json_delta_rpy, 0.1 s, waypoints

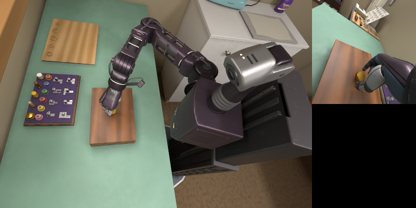R 368 8 882, 0 0 -100, 19 98 0, 22, tips 13 15 104, 13 63 105, 5 37 62, -8 34 55, -18 33 50. Base. Camera 279 261 1490, -11 -48 -87, -95 -19 23

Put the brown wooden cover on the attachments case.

{"arm": {"position": {"x": 0.0, "y": 0.0, "z": -6.0}, "rotation": {"roll": 0.0, "pitch": 0.1, "yaw": 0.0}, "thumb": {"thumb_x": 0.0, "thumb_y": -0.4, "thumb_z": 0.0}, "index": {"index_x": 0.0, "index_y": -0.1, "index_z": 0.0}, "middle": {"middle_x": 0.0, "middle_y": 0.0, "middle_z": 0.1}, "ring": {"ring_x": 0.0, "ring_y": 0.0, "ring_z": 0.1}, "little": {"little_x": 0.7, "little_y": -0.2, "little_z": -0.6}}, "base": {"forward": 0.4, "left": 0.0, "turn_left": 0.0}}
